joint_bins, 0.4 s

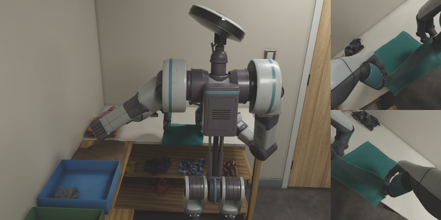R joints 31 13 -40 113 12 -102 41, 543 27 895, -24 0 -97, 97 6 -24, 0, tips 25 59 151, 30 78 152, 5 61 155. L joints 31 50 -37 118 39 -83 41, 541 239 894, -25 0 -97, -96 8 25, 0, tips 22 -47 154, 31 -63 155, 5 -58 153. Torso joints 561. Base. Camera -1253 176 1815, 91 4 -41, 4 -100 0

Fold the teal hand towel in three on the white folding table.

135 126 129 106 139 134 125 0 128 128 128 128 128 128 128 128 128 138 117 123 104 134 125 117 0 128 128 128 128 128 128 128 128 128 128 128 128 128
